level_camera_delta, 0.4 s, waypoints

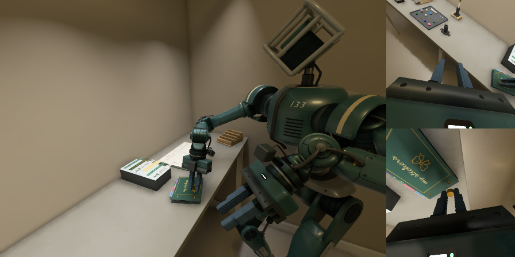R -16 442 587, -14 96 -23, 85 0 -52, 17. L 53 278 278, -80 60 -7, -9 -1 100, 30. Base. Camera 510, -2 31 95, 100 5 0

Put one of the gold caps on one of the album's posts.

R500505499500500500483 B500500500
